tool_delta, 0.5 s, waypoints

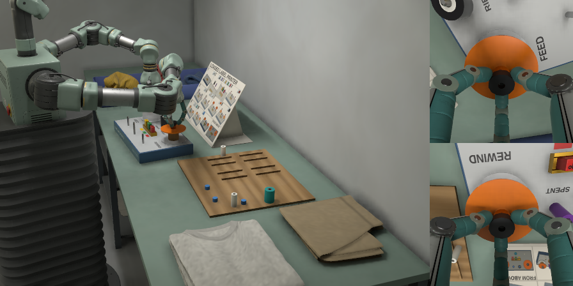R -168 733 1917, 0 100 0, 18 0 98, 27, tips 0 -21 146, 19 11 146, -19 10 146. L -283 733 2168, 0 100 0, -85 0 -53, 26, tips 0 21 147, 18 -11 146, -18 -10 146. Base. Camera 866, 0 40 92, 100 0 0

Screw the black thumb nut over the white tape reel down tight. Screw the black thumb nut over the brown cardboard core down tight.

R500499499500500428509t500496500i503502500m496503500 L500501499500500428511t500506500i505497500m494497500 B500500500
